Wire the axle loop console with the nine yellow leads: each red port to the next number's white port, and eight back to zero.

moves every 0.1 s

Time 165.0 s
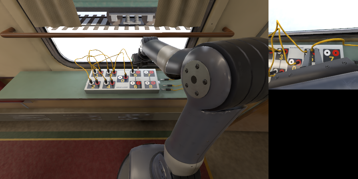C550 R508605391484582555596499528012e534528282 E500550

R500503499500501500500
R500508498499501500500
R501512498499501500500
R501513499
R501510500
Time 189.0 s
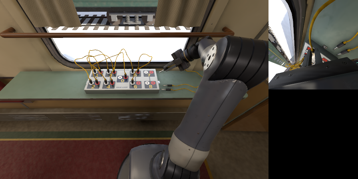C550 R550610387441577523552558437013e555536300 E500550

R492493501515493490500
R490494501515493490500
R490495502514493490500
R490495502514493489500
R490495501513493489500
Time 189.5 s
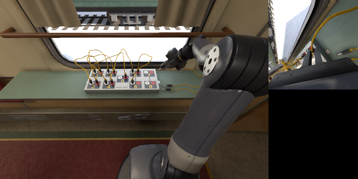C550 R545607388452580537570560462013e549531291 E500550

R488495501513492489500
R488495502512492488500
R487495501512492487500
R487496501511491487500
R486497501510491487500
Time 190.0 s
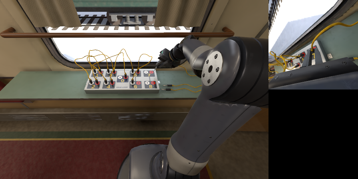C550 R538605389464580549587547487013e544528283 E500550

R486499501509490487500
R485499501508490487500
R485500501507489487500
R484499501506488486500
R484500501505488487500
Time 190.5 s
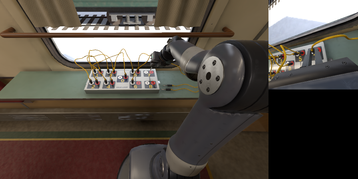C550 R529605390475580554597521514013e540527279 E500550

R484500501504487487500
R485501501504486488500
R486501502503487489500
R488500501502489492500
R492500500501492495500
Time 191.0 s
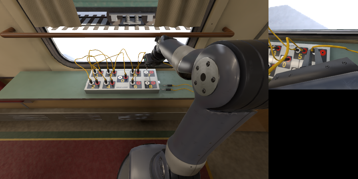C550 R522605391478582553593501536013e538527280 E500550

R497500500501496497500
hold
hold
hold
hold
